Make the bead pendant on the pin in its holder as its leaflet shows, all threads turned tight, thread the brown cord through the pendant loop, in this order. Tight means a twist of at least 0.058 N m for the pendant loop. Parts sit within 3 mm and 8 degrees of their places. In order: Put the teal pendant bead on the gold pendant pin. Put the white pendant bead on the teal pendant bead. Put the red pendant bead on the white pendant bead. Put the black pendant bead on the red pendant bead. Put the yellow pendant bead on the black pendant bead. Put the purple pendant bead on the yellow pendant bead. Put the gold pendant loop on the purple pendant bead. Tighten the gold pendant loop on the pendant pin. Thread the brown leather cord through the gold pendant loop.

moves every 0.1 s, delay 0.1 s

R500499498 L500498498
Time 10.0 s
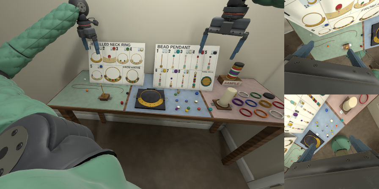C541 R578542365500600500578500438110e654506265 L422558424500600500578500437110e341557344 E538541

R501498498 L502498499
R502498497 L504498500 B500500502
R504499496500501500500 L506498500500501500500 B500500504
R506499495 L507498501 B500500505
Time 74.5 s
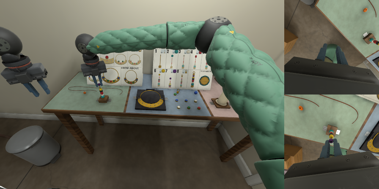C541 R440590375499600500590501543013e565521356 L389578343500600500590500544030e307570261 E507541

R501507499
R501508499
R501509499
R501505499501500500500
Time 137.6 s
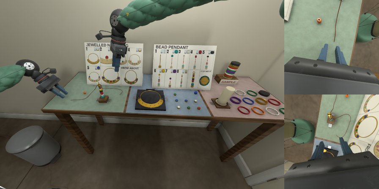C541 R464568385476597490460500592050e586478335 L379612379550586497495500400024e308570262 E507541

L498491498
L496484498500500500526
L493472498
L491461499
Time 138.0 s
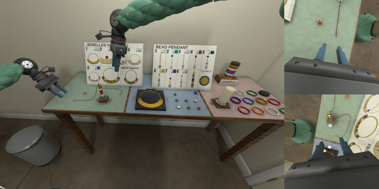C541 R464568384476597490460500592050e586478335 L378609380550586497495500400045e308571262 E507541

L492453499
L494451498
L496454498
L497462498
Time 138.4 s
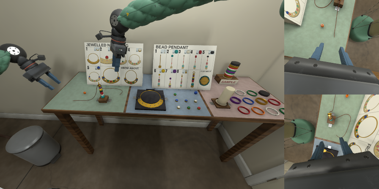C541 R464568384476597490460500592050e586478335 L374591380550586498495500400050e308568263 E507541

L498472499
L499483498
hold
hold
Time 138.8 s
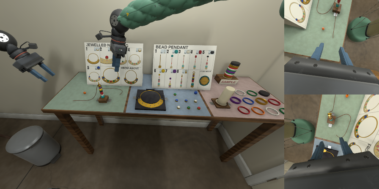C541 R464568385476597490460500592050e586478335 L373579380550587497495500400050e307563265 E507541

hold
hold
hold
hold
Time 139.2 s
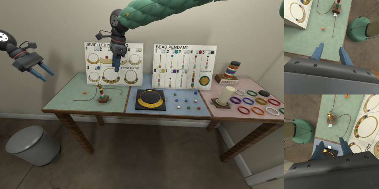C541 R464568384476597490460500592050e586478335 L373579380550586497495500400050e307563265 E507541

hold
hold
hold
hold
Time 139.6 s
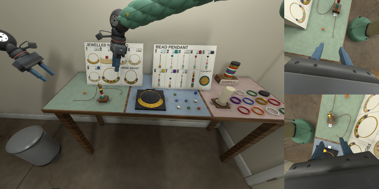C541 R464568384476597490460500592050e586478335 L373579380550586497495500400050e307563265 E507541

done
